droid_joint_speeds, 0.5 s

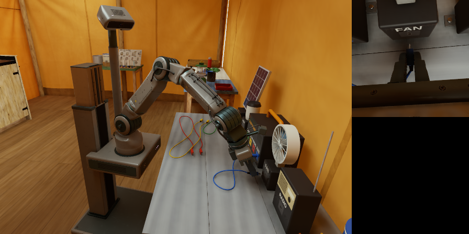R joints 13 33 -22 85 42 47 -62, 667 -243 49, 49 7 -87, 14 -99 0, 12. Torso joints 332. Base. Camera 549 -934 511, -22 90 -37, 97 25 2

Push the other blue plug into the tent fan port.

[0.00, 0.05, 0.00, -0.08, 0.01, 0.02, 0.05, 1.00, 0.000, 0.000, 0.000, 0.000]
